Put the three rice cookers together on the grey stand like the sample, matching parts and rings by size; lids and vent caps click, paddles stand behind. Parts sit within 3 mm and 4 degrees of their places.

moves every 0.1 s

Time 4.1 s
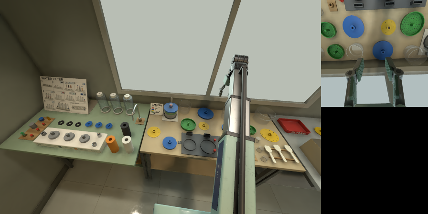C543 R611633422500600499401500513039e603583399

R527554521
R528554521
R528553521
R527552520
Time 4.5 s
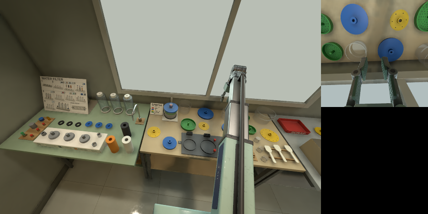C543 R620651429499600499401500513032e611598406

R525550519
R521542516
R517532512
R510518507
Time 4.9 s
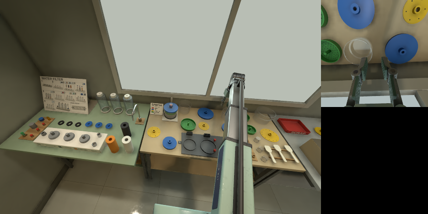C543 R628666434499600499401500513032e618611412

hold
hold
hold
R500512501
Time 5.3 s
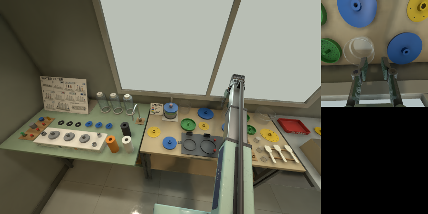C543 R629668435500600500401500513032e619613412

R501524501
R502535501
R502537501501501500500
R501534500
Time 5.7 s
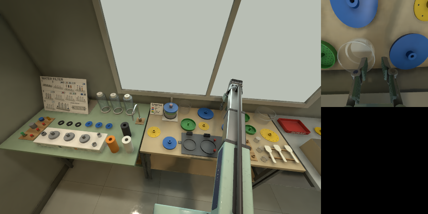C543 R629678436500600500401500513032e619621413

R500528500
R500519500
hold
hold
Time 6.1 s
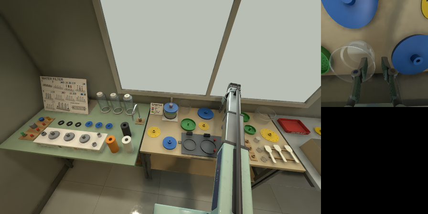C543 R629684436500600500401500514032e619627412

R500500500500500500469
R500500500
hold
hold
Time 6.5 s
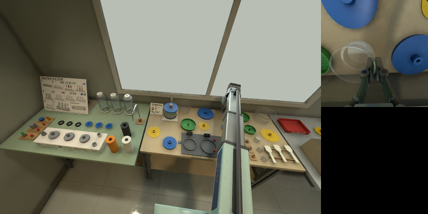C543 R629684436500600500401500514004e619628412

hold
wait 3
R498488499
R494476495
R480467485
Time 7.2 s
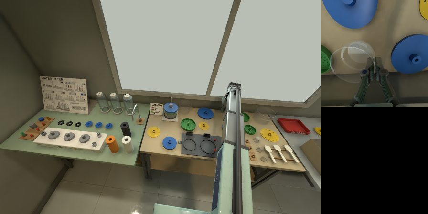C543 R629682435500600500401500514004e619625412

R466467474
R453475464
R447483459
R444491457
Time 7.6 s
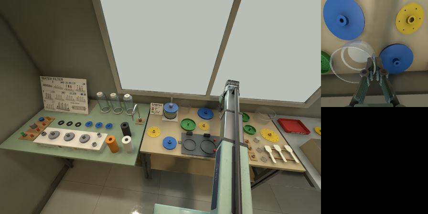C543 R616672426500600501401500514004e607617402

R443496457
R443497457
R443498457
R443497457
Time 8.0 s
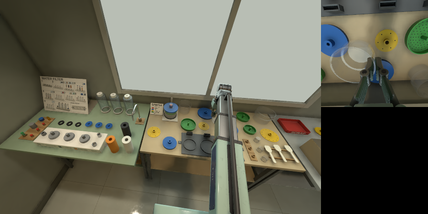C543 R597671411500600501401500514004e589616387

R444498456
R443497456
R443498456
R443498457
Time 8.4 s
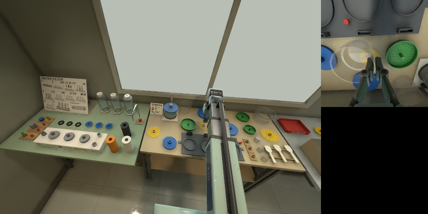C543 R578670397500600501401500514004e573616372

R443498457
R443498457
R443498456
R444500457
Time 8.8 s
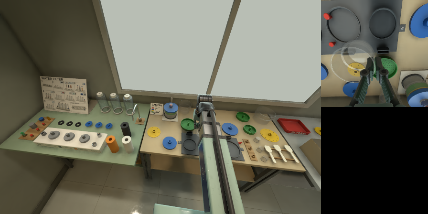C543 R559670383500600501401500514004e556616357

R446502459
R455506466
R467509474
R481508485
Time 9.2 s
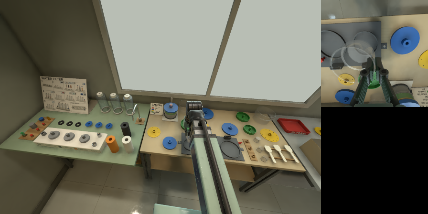C543 R543671371500600501401500514004e544617345

hold
hold
hold
hold
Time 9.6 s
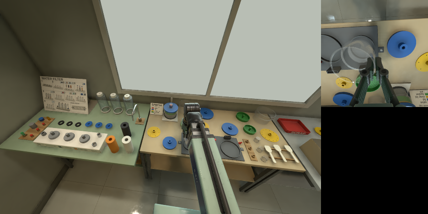C543 R541672369500600500401500514004e542618343

R500510500500500499500
R499519500
R499524500
R499521500
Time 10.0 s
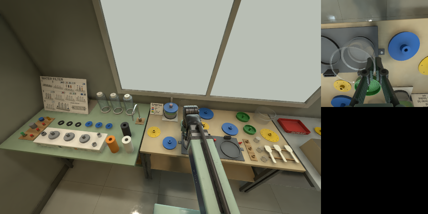C543 R541678369500600500401500514004e542622343

R499516500
R500513500
R500509501
hold
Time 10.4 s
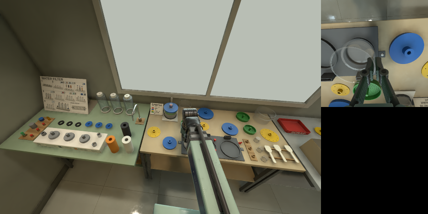C543 R541682369500600500401500514004e541626343

hold
hold
R500501500500500500518
hold
hold
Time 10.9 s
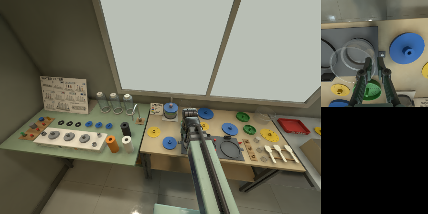C543 R541683369501600500401500514021e541626344

R500500500
hold
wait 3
R500488500
R501474500
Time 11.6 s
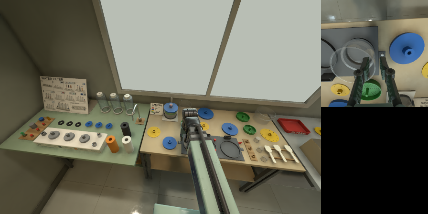C543 R541682369501600500401500514024e541626344

R507457501
R515448504
R532453508
R548465512500500500510
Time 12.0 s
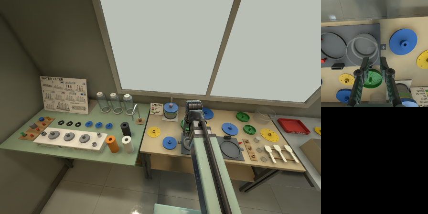C543 R545667370500600501401500514024e545614345

R561482514
R567496515
R569505516
R569509516
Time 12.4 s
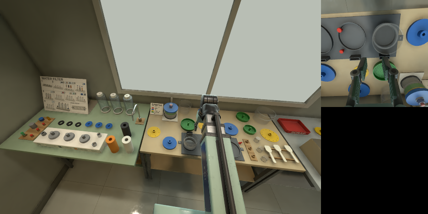C543 R565663375500600500401500514034e562610350

R569510517
R569511516
R569511516
R569511516
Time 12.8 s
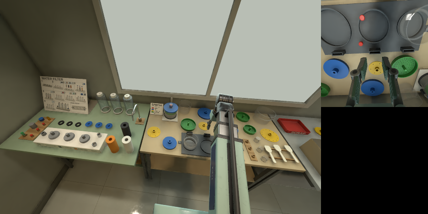C543 R588667380500600500401500514034e581613356

R568511516
R568511516
R568511516
R569511516
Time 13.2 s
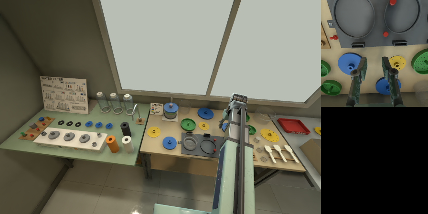C543 R611670385500600501401500513034e600616362

R569511516
R569511516
R568511516
R568511516
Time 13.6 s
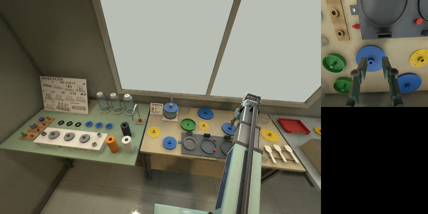C543 R634674391500600501401500514034e621619369

R568511516
R568511516
R568511516
R565510515
